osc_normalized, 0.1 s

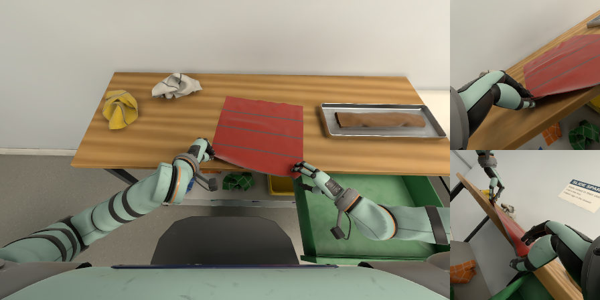R 302 -225 844, 45 45 -77, 63 44 63, 43, tips 13 12 104, 18 66 105, 3 67 105. L 365 42 876, 24 -32 -92, -97 3 -26, 0, tips 13 -31 106, 18 -42 106, 4 -37 105. Base. Head 0 55. Camera 123 -1 1355, 47 0 -88, 0 -100 0

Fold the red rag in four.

[0.005, 0.003, -0.004, 0.038, -0.047, 0.005, 0.07, 0.001, 0.031, 0.000, 0.000, -0.017, 0.000, 0.000, -0.009, 0.000, 0.000, 0.000, 0.000, 0.000, 0.000, 0.000, 1.00, 0.000, 0.000, 0.000, 0.000, 0.000, 0.000, 0.000, 0.000, 0.000, 0.000, 0.000, 0.000, 0.000, 0.000]
